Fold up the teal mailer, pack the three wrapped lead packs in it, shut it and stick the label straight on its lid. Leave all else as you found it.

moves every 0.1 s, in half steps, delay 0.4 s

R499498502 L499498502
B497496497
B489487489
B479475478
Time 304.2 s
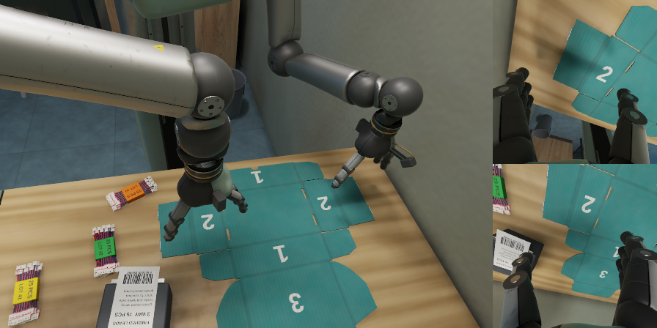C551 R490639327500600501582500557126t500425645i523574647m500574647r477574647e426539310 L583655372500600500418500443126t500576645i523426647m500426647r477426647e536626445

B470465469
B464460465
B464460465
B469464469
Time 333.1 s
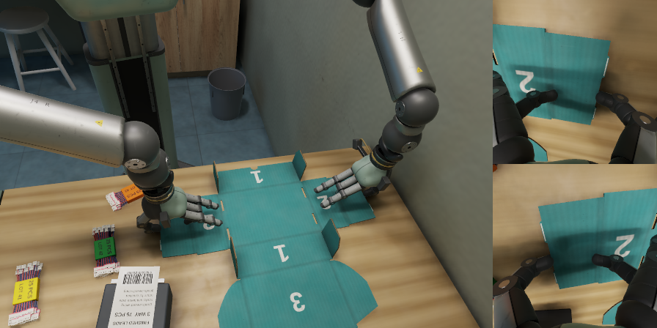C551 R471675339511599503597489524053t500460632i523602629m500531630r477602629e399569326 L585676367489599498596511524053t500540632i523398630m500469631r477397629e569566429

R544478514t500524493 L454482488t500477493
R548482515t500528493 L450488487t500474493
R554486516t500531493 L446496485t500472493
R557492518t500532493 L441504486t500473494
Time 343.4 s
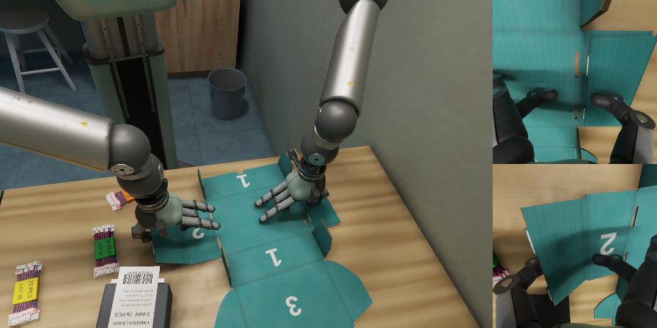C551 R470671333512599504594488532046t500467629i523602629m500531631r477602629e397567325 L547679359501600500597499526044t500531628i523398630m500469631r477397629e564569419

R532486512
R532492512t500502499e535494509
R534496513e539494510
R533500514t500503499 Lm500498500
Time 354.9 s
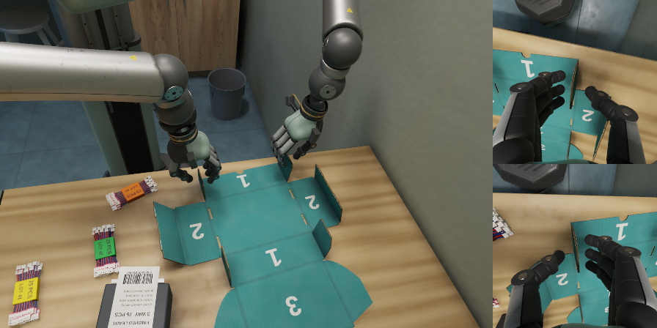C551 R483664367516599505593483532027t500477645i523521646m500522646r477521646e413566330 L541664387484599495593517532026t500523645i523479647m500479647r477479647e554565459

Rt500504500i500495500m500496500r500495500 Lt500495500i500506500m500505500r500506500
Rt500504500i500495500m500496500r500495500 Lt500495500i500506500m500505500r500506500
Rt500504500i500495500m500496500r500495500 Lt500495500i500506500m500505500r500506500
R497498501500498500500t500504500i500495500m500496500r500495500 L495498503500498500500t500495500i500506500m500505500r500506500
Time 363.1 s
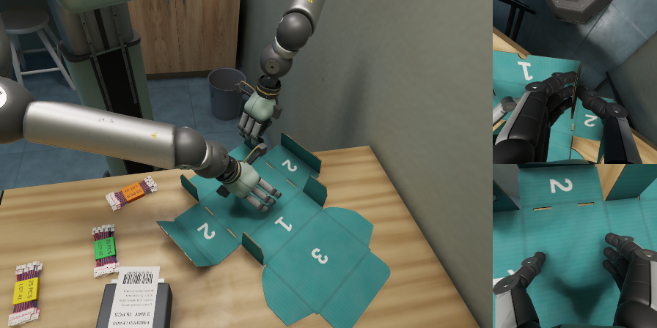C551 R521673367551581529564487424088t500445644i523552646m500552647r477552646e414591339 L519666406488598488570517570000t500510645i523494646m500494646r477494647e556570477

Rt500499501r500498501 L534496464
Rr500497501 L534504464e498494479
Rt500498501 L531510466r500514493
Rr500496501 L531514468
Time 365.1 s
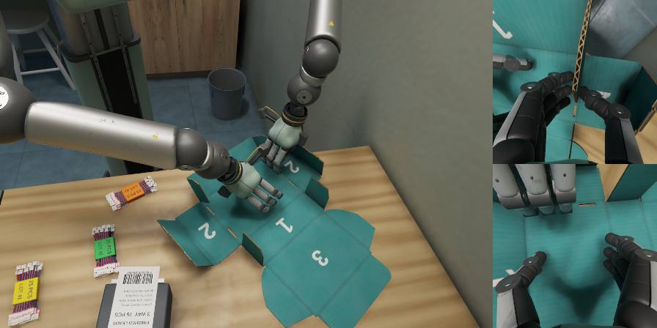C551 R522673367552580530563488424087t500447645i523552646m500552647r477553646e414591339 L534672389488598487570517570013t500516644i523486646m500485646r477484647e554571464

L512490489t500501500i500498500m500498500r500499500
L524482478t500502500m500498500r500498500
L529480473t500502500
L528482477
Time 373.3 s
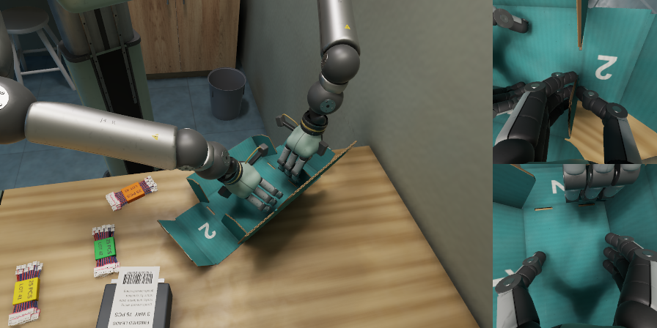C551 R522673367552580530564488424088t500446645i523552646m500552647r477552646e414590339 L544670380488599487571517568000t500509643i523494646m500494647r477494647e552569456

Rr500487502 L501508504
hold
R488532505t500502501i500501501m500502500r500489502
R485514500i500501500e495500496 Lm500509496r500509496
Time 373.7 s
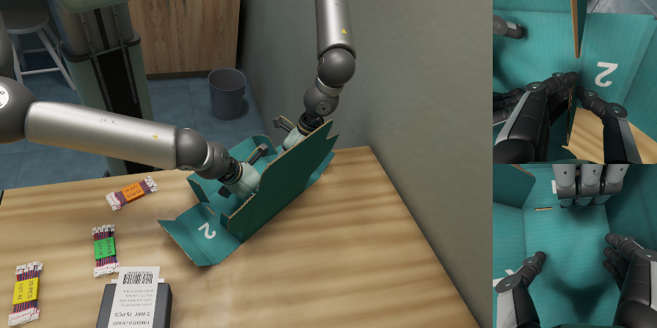C551 R522673367552580530564488424088t500446645i523552646m500552647r477552646e414590339 L543672381488599487571517568000t500509643i523495646m500493647r477494647e552571457

R483492495t500501500i500502500r500489501e487488488
R482470490t500498500m500502500r500490501
R483450488501500498500t500497500r500496500
R465440472503500497500t500497500r500508499
R445438454508500494500r500510498
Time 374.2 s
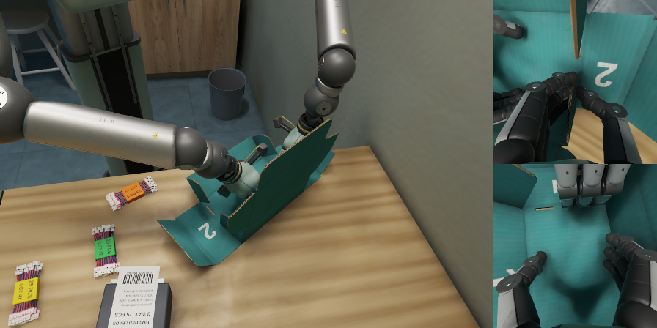C551 R521672367551581530564487424087t500448646i523553647m500553647r477551648e413589338 L543673381488598488571517568000t500509643i523495646m500493647r477494647e552571457

R434440442514498490500t500498499e413472463
R428448440517498486500r500505499
R428460436517498484500
R427474431519498485500
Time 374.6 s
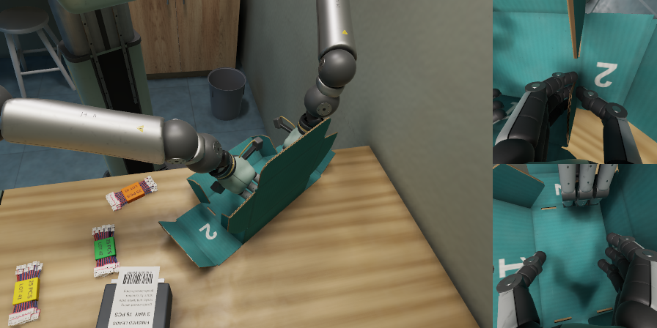C551 R515662362552580530563488424091t500445646i523554647m500554647r477548648e402584332 L544672381488598488571517568000t500509643i523495646m500493647r477494646e552571457

R426492427519498487500
R428508428517498486500e446496500
R434516436517498486500
R444516445514498490500
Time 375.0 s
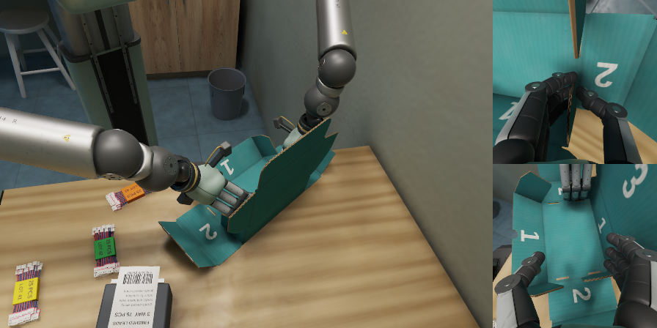C551 R499651349560570540563490423092t500444645i523554647m500554647r477554646e381581327 L544672381488599488571517568000t500509643i523495646m500493647r477494646e552571457

R459514458511498493500
R473508473508498494500
R485504487 Lt500491496m500510495
hold
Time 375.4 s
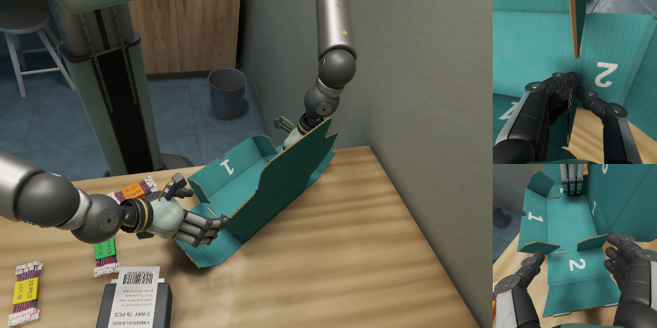C551 R484652334566558549563494423093t500444645i523554647m500554647r477554646e371581328 L544672381488599488571517568000t500509643i523495646m500493647r477494646e552571457

hold
hold
hold
R501498503
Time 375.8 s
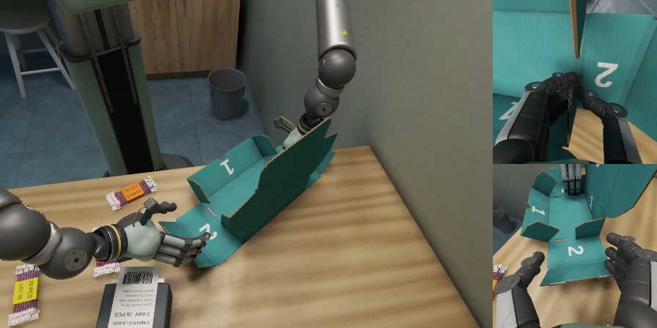C551 R479654329567553552564495423093t500444645i523554647m500554647r477554646e370581328 L543672381488599488571517568000t500509643i523495646m500493647r477494646e552571457

R503498503
R503500503
hold
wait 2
Rt500498500i500503500m500502499r500502500
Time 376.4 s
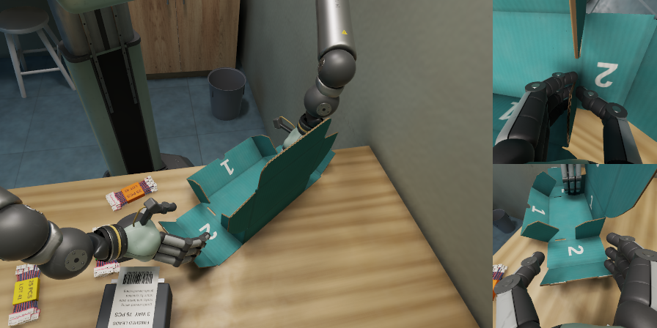C551 R479654329567553552564495423093t500444645i523554647m500554647r477554646e371581328 L543672381488599488571517568000t500509643i523495646m500493646r477494646e552571457

Rt500487499i500514499m500514498r500514499
Rt500470492i500526494m500526494r500526494 Lt500492497
Rt500461484i500539486m500539486r500539486
Rt500466481i500535483m500535483r500535483
R501498503
Rt500489491
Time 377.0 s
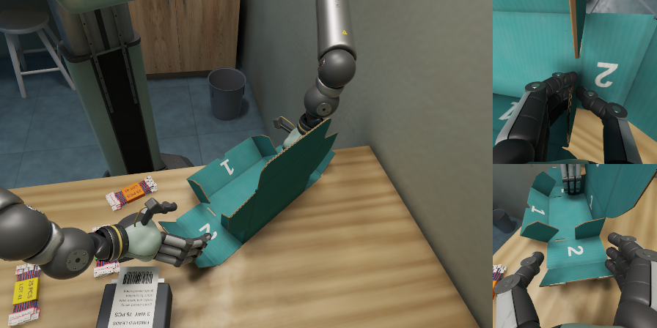C551 R480654329567553552564495423107t500437644i523562646m500562646r477562646e371581328 L543672381488599488571517568000t500509643i523495646m500493646r477494646e552571457

Rt500492494
Rt500495496
R504506508
R512524521
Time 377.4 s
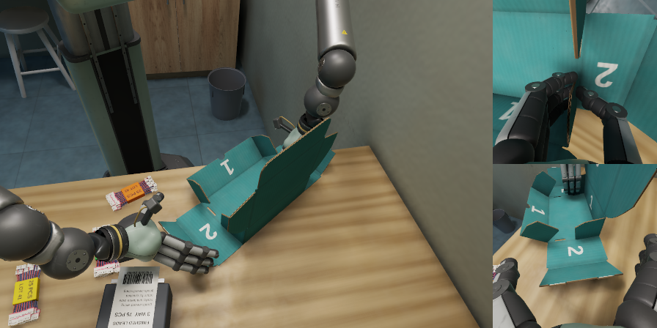C551 R480654329567553552564495423126t500404631i523600630m500600630r477600630e371581328 L543672381488599488571517568000t500509644i523495646m500493646r477494646e552571457

R520538529
R525542533500498500500
R524540530
R524542530
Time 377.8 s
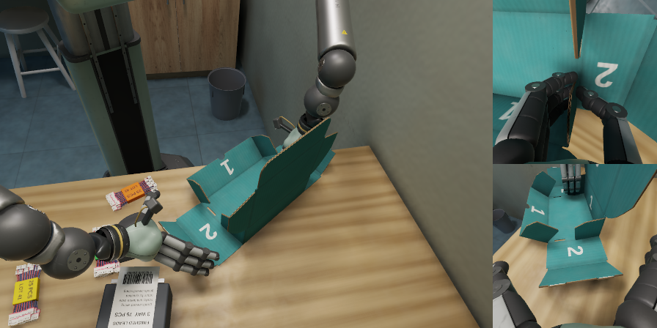C551 R480655330567553552564495423126t500398625i523602629m500602629r477601630e372583328 L543672381488599488571517568000t500509644i523495646m500493646r477494646e552571457

R524542530
R524540530
R524534532500498500500
R531524537e537514509
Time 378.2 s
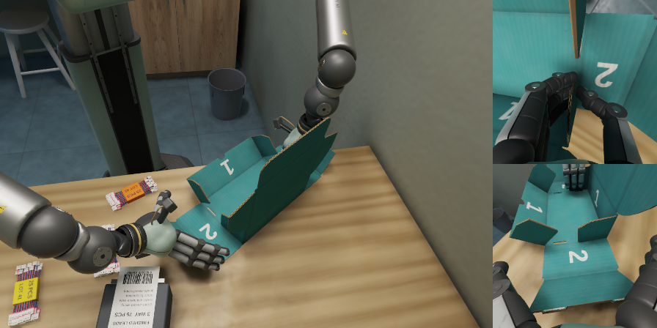C551 R486665336566553553565495424126t500398625i523602629m500602629r477601630e378589331 L543673381488599488571517568000t500509644i523495646m500493646r477494646e552571457

R536516540
R538512541
R530508532t500501500i500499500r500499500
R517504518t500503503i500498502m500498502r500497502
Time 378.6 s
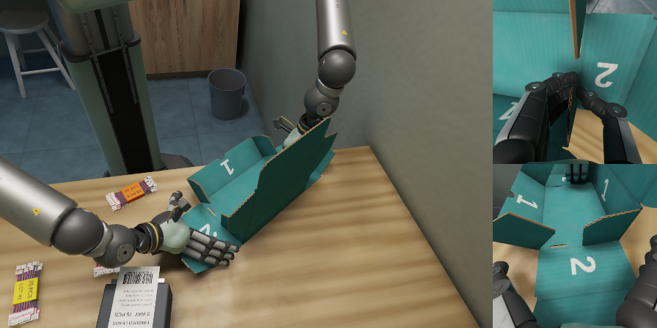C551 R492673342566553554565495425126t500398625i523602629m500602629r477601630e385593333 L543673381488599488571517568000t500509644i523495646m500493646r477495646e552571457

R507500504t500512509i500495504m500494505r500493505 Lm500511494
R504498499503500503500t500521514i500491507m500489508r500490508 Lr500505498
R506496500t500525515i500488508m500488508r500487509
R506494500505500504500m500491506r500487509
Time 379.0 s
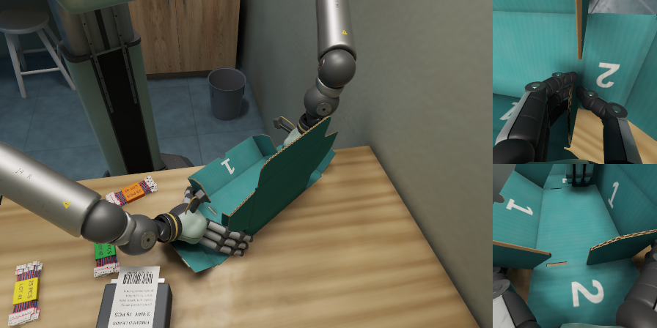C551 R499675349567553553565494424126t500398625i523601630m500602629r477601629e389596335 L544673381488599488571517568000t500509644i523495646m500493646r477497646e552571457

R504496499t500518509i500487507m500490505r500483509 L497502503r500502499
R504496499t500518508i500484507m500489504r500481509
Rt500518508i500484507m500490504r500480509
R501498504503498503500t500519508i500484507m500490504r500480509
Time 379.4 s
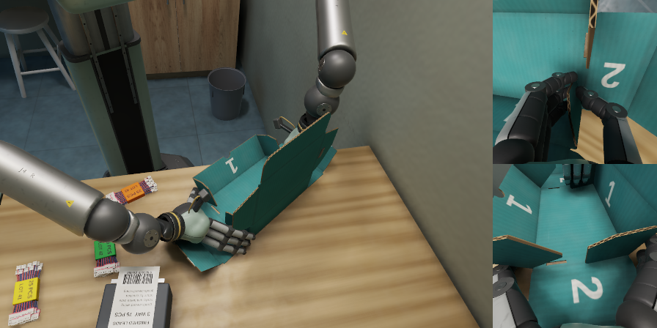C551 R500674348566553553565494424126t500412635i523595634m500591637r477596633e390595335 L544673381488599488571517568000t500509644i523495646m500493646r477499645e552571457

R501498504t500519508m500490504
Ri500486507m500490504r500482509
R498500506504498501500t500518507i500486506m500489504r500481508
R498498506t500519508i500486507m500489505r500481509 Lm500512494r500501500
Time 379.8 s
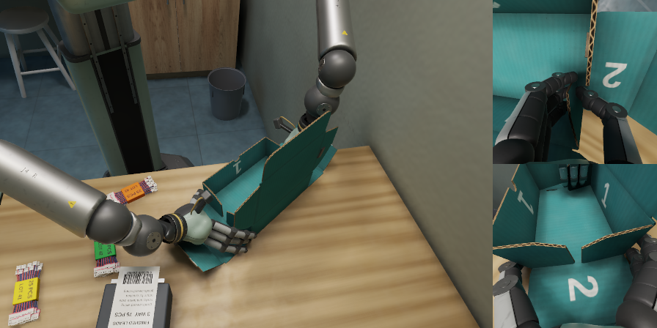C551 R501673347566553553565496424126t500418639i523588637m500582641r477589637e391594334 L544673382488599488571517568000t500509644i523495646m500493646r477499645e552571457

R500498506504496501500m500488505
R501498504t500523508i500482508m500484506r500478510
Rt500524509i500481508m500482507r500477510
hold
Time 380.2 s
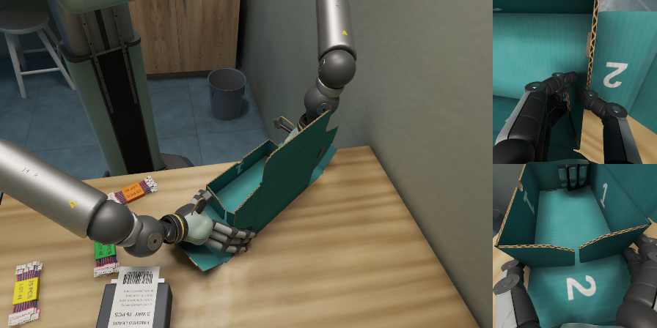C551 R501673346565553554565497424126t500418640i523586639m500579642r477587638e392594334 L544673382488599488571517568000t500509644i523495646m500493646r477499645e552571457

Ri500482508m500482506r500477509
Rt500523509m500483506r500479509 Li500505498m500513494r500499501
Rt500521508i500484507m500484505
Rt500519508i500485506r500481508 Lt500492497i500504498r500503498
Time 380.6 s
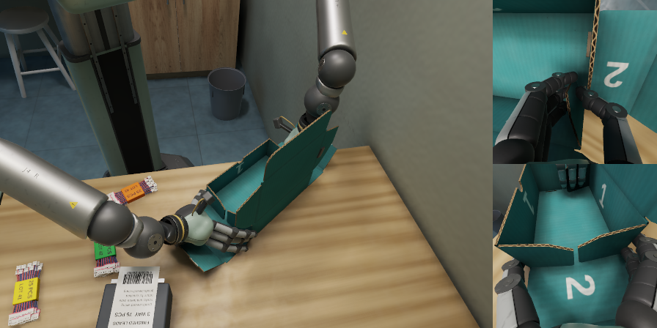C551 R501672346565553554565497424126t500417640i523584640m500576645r477585640e392594334 L544673382488599488571517568000t500509644i523495646m500493646r477499645e552571457

Rt500517507i500487505r500482507
Rt500509505i500493504m500492503r500490505 L498508499
R500500508t500501500i500499500m500499500r500499500 L497518501
R502500507t500499499i500502499m500502500r500502499 L497528501
R506500506i500502499r500502499 L499538504
R510498503i500499500r500499500 L499538504t500490495i500501499m500508497
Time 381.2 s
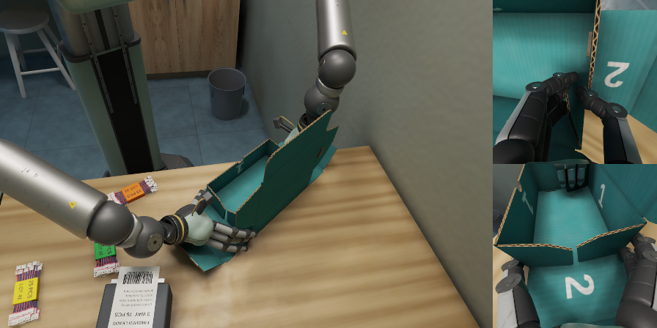C551 R501672346566553554565496424126t500415639i523583641m500575645r477584641e392594334 L544673382488599488571517568000t500509644i523496645m500493646r477500644e552571457

R510498503502496501500i500499500r500498501 L499528504
R511498504t500497497i500504496m500504497r500503496
R513496504t500496497i500505495m500508495r500504496
R513496504t500496497i500505495m500512492r500504496
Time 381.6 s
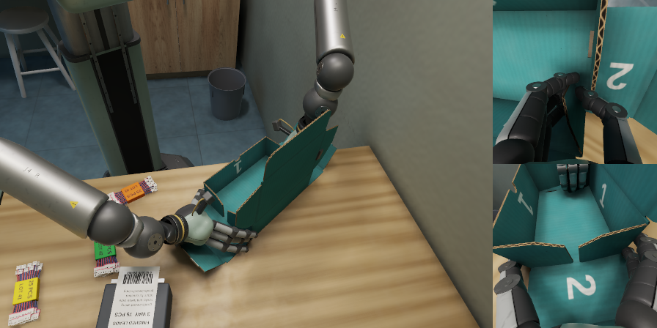C551 R501673346565553554566496425126t500412637i523587639m500579644r477589638e394594335 L544676381488599488571517568000t500507642i523498644m500491646r477500644e551573457

R514496502t500496497i500505497m500513490r500505496
R512496502500498500500t500497497i500504498m500508493r500504497
R513494506i500502500m500502498
R514494509i500499501r500504498
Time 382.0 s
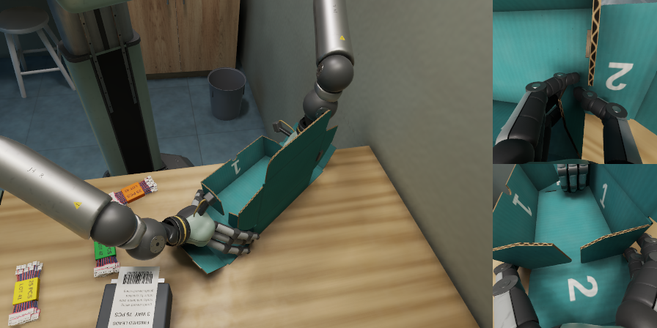C551 R502673346565553555566496425126t500408634i523590636m500583641r477591635e395594335 L544676381488599487571517568000t500506641i523498644m500490646r477499644e551573456

R515494511t500501502i500498501r500502499
R515494511t500499499i500497501m500497502r500496502
R512494510t500503502i500499500m500498501r500498501
R508494507501502503500t500505504m500498501r500498501
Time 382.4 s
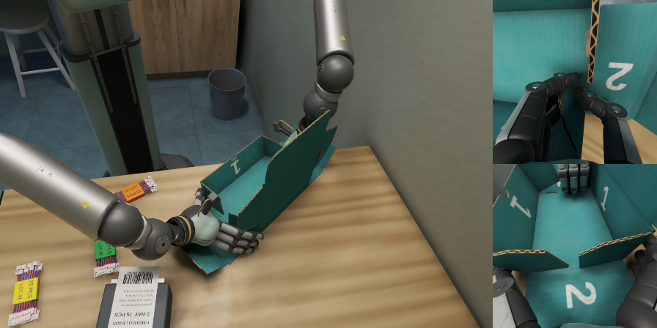C551 R504673347564553556568496427126t500402629i523594634m500592635r477592634e398594336 L544676381488598487571517568000t500506641i523498644m500490646r477499644e551573457

R505496506t500506505m500499501
R503494505
R502494507501502503500i500500501
R502496507t500503503i500499501
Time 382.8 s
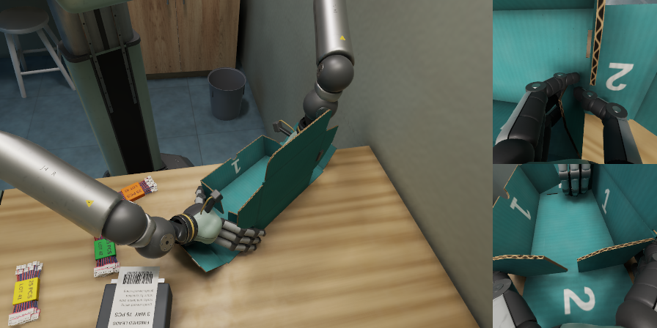C551 R505673348563552557568496427126t500399626i523592634m500590636r477592635e399594336 L544676381488598488571517568000t500506641i523498644m500490646r477499644e551573457

R501496504501502503500t500502502
R501496504i500496503
Rt500503502i500495503m500498501r500498501
Ri500494503
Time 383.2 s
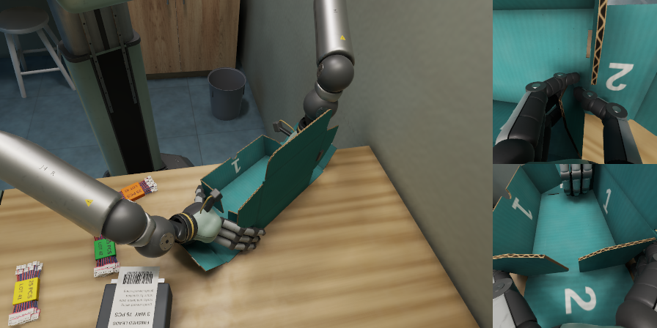C551 R505672349563553557569497428126t500401628i523593634m500590636r477591635e398594335 L544676381488598487571517568000t500506641i523498644m500490646r477499644e551573457

hold
Ri500495503
hold
hold
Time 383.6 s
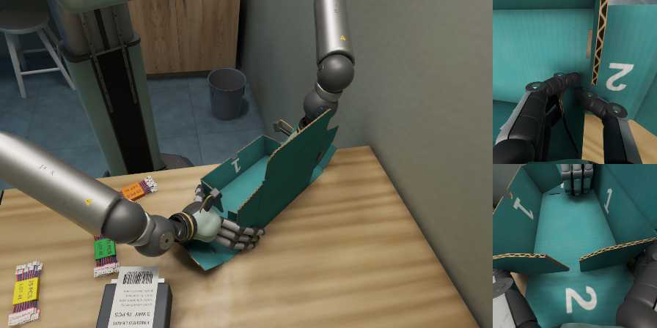C551 R504672349563553557569497427126t500402629i523593634m500589637r477591635e398594335 L544676381488598487571517568000t500506641i523498644m500490646r477499644e551573457

hold
R501496503
R500496500
R498496499
R497498497t500501501
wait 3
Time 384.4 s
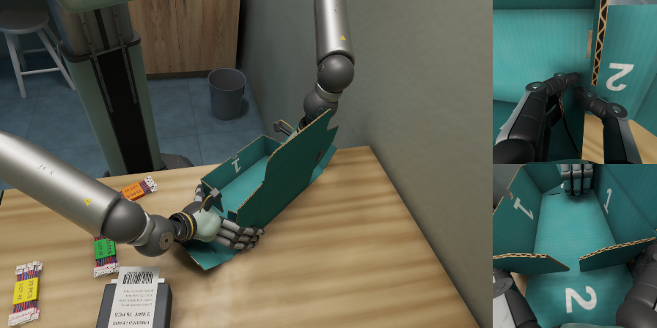C551 R504672349563553557569497427126t500403629i523592635m500589637r477590636e398594335 L544676381488598487571517568000t500506641i523498644m500490646r477499644e551573457

hold
Ri500496503m500499501r500499501
Rt500502502i500495503m500498501
Rt500503502r500498501
Rt500504503i500495503m500498501r500498501
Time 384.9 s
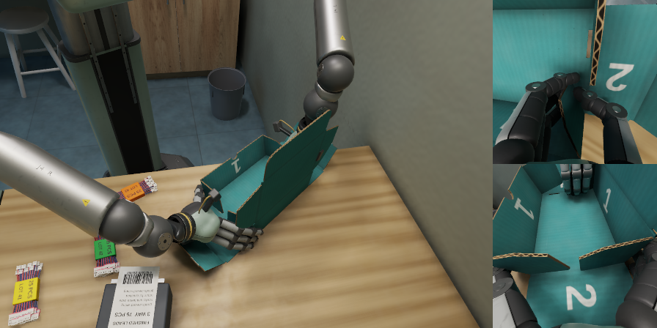C551 R504672348563553557568498427126t500402629i523590636m500588637r477589636e397594335 L544676381488598487571517568000t500506641i523498644m500490646r477499644e551573457

R502498501t500503502i500496502r500499501
R506500495t500500501i500499501m500499500r500501500
R509502490t500499499i500501500m500501500r500502499
R510502488t500499499i500502499m500502499
R509500490t500499499r500502498
R506500494t500499499i500502498m500502498r500502498
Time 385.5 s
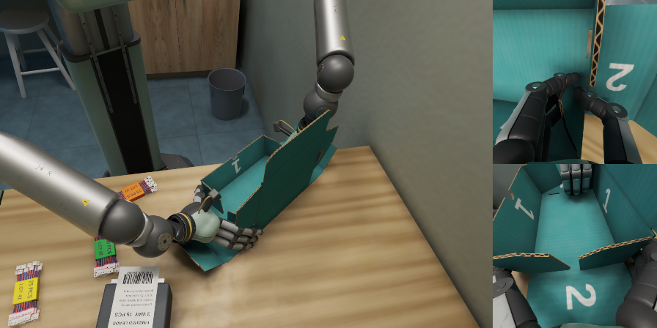C551 R504672348563553557568498427126t500402629i523589636m500587638r477588637e398594335 L544676381488598487571517568000t500506641i523498644m500490646r477499644e551573457

Rt500499499i500503498m500503498r500503498
hold
Rt500501501i500499500r500501500
Rt500505504i500496502m500498501r500498502
